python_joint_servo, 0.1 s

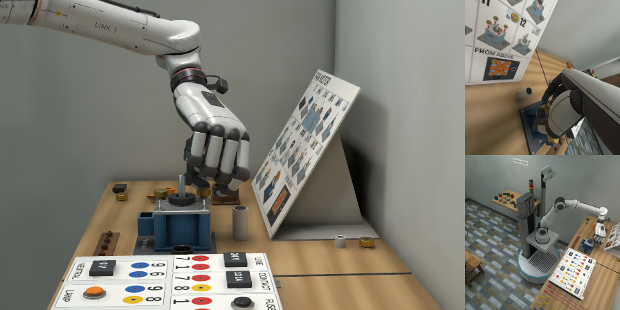R joints -34 19 87 -70 99 52, 586 188 80, -18 -18 -97, 70 -71 1, 8, tips 25 46 155, 25 88 157, 9 61 105, -14 57 93, -30 56 84. Torso joints 302. Base. Camera 673 -1045 390, -4 98 -19, 100 4 0
arm.servo_j([-0.596, 0.335, 1.516, -1.224, 1.732, 0.916])
arm.gripper.move(0.008)
arm.move_thumb(0.025, 0.046, 0.155)
arm.move_index(0.025, 0.088, 0.157)
arm.move_middle(0.009, 0.061, 0.105)
arm.move_ring(-0.014, 0.057, 0.093)
arm.move_little(-0.030, 0.056, 0.084)
torso.move(0.302)
base.move(0.000, 0.000, 0.000)

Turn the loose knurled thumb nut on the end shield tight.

arm.servo_j([-0.607, 0.338, 1.512, -1.226, 1.742, 0.918])
arm.move_thumb(0.024, 0.046, 0.155)
arm.move_middle(0.009, 0.062, 0.104)
arm.move_ring(-0.014, 0.057, 0.094)
arm.move_little(-0.030, 0.055, 0.085)
